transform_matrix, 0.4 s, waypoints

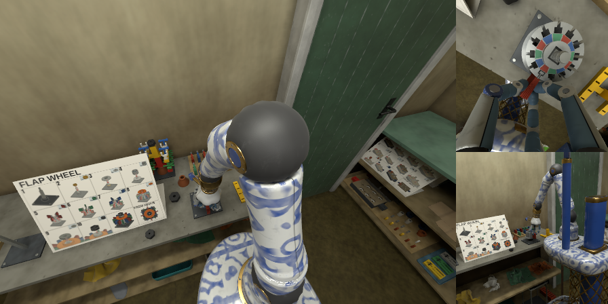R 368 102 93, 12 9 -99, 6 -99 -8, 8, tips 0 -15 146, 7 7 143, -7 7 143. Base. Camera 17 127 748, 67 -21 -72, -30 -96 0
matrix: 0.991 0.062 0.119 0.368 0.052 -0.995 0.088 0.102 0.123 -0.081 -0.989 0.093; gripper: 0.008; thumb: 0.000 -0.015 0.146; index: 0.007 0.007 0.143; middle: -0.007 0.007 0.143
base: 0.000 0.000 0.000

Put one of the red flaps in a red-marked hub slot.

matrix: 0.991 0.062 0.118 0.367 0.052 -0.995 0.088 0.102 0.123 -0.081 -0.989 0.093; gripper: 0.011; thumb: 0.000 -0.018 0.146; index: 0.009 0.007 0.143; middle: -0.008 0.008 0.143
